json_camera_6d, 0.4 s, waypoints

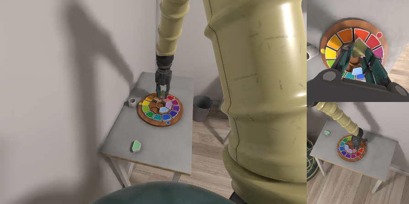R 55 -52 800, 1 71 70, 96 18 -20, 33. Base. Camera 609, 0 -71 -70
{"arm": {"position": [0.055, -0.052, 0.800], "rotation": [0.268, -0.677, 0.685, 0.963, 0.183, -0.197], "gripper": 0.033}, "base": [0.000, 0.000, 0.000]}

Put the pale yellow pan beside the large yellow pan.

{"arm": {"position": [0.002, -0.020, 0.772], "rotation": [0.230, -0.680, 0.696, 0.973, 0.157, -0.168], "gripper": 0.025}, "base": [0.000, 0.000, 0.000]}
